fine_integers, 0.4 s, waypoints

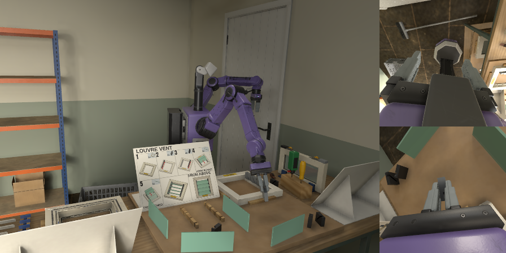R 248 -729 142, 6 -56 -83, -97 16 -17, 15. L 523 181 371, 0 0 -100, 0 -100 0, 94. Base. Camera -292 -1909 708, 15 97 -22, 99 -14 3
24790,-72856,14216,17184,-21239,6971,1472,52317,18052,37074,-31403,-10,0,9400,0,0,0

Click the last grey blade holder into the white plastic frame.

32410,-57599,15588,20998,-17782,6337,0,52320,18067,37082,-31411,-18,-10,9400,14,0,3
